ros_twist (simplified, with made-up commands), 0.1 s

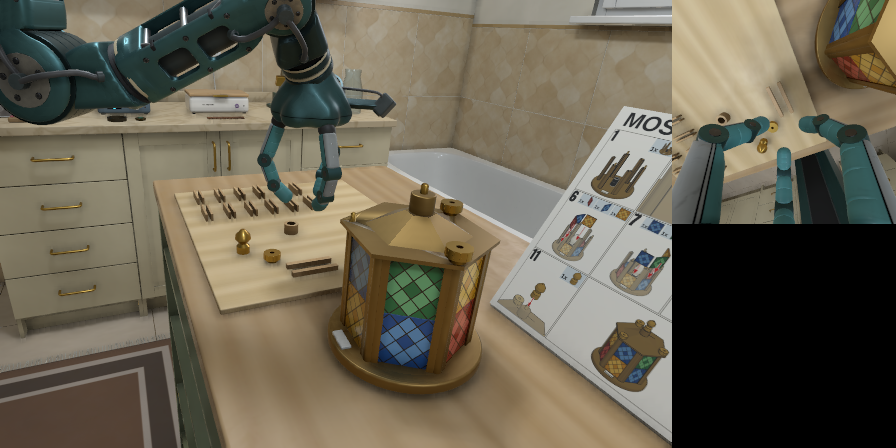R 380 -224 127, 0 0 -100, -97 -26 0, 41, tips 0 -29 152, 25 14 152, -25 14 152. Base. Camera -7 -637 324, 68 63 -39, 70 -71 7

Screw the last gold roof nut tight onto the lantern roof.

twist: {linear: {x: -0.046, y: 0.136, z: -0.158}, angular: {x: -0.03, y: -0.01, z: 0.14}}
gripper: {position: 0.041}
thumb: {thumb_x: 0.000, thumb_y: 0.000, thumb_z: 0.000}
index: {index_x: 0.000, index_y: 0.000, index_z: 0.000}
middle: {middle_x: 0.000, middle_y: 0.000, middle_z: 0.000}
cmd_vel: {linear: {x: 0.000, y: 0.000}, angular: {z: 0.00}}
